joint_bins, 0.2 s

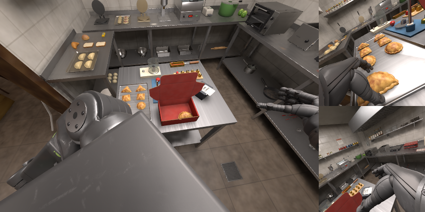R joints 71 48 -61 141 38 -64 128, 447 -6 486, 19 87 -45, 98 -20 3, 81, tips 13 -10 103, 18 89 104, 3 90 105, -11 90 102, -24 88 86. L joints -58 11 34 110 16 -26 54, 139 494 27, 24 -8 -97, -47 -88 -4, 69, tips 12 2 104, 19 -80 105, 5 -80 106, -8 -33 55, -18 -33 50. Torso joints 934. Base. Head 50 56. Camera 97 55 712, 36 43 -83, 77 -64 0

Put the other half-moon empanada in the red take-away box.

128 128 128 128 128 128 128 255 128 128 128 128 128 128 128 128 128 128 128 128 128 128 128 130 128 127 124 127 130 127 219 128 128 128 128 128 128 128 128 128 128 128 128 128 128 128 128 128 128 128 128 128
